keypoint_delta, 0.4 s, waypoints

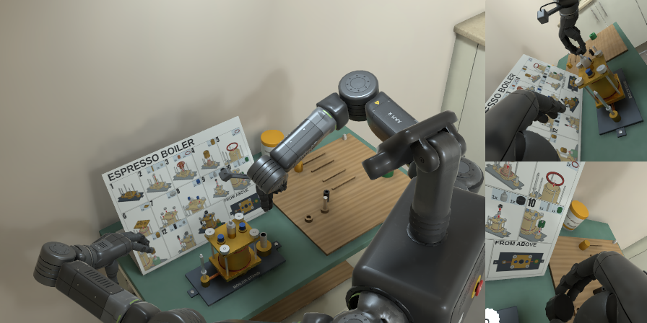R 0 1119 1102, -1 100 0, 13 0 99, 27, tips 15 25 124, 24 67 126, 6 68 125, -10 43 56, -22 42 51. L -319 1072 857, 19 96 21, -61 28 -74, 96, tips 15 12 123, 21 -106 124, 4 -106 125, -13 -107 122, -28 -104 102. Base. Camera 1281, -4 66 75, 100 6 0

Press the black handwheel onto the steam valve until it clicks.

R436448435504501515500501486t502515496i498490497m500494498r500500500l501499501 L500500500 B500500500
